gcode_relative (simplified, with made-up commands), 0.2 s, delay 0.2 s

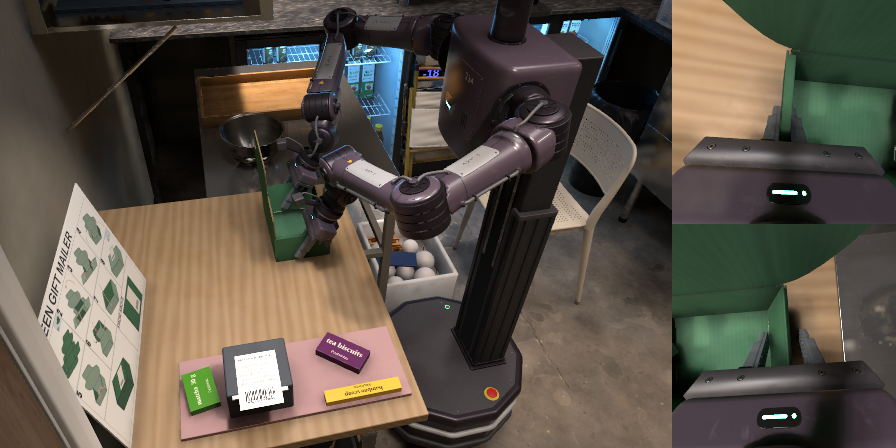R 518 -144 36, 52 1 -86, 1 -100 -1, 43. L 513 51 23, 50 0 -87, 1 -100 1, 9. Base. Camera 679 1021 955, -19 -73 -65, -97 23 3

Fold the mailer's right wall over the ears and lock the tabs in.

T1 G91 G1 X0.0 Y0.0 Z0.0 A0.0 B0.0 C0.0 S42.3
T2 G91 G1 X0.0 Y0.0 Z0.0 A0.0 B0.0 C0.0 S7.7
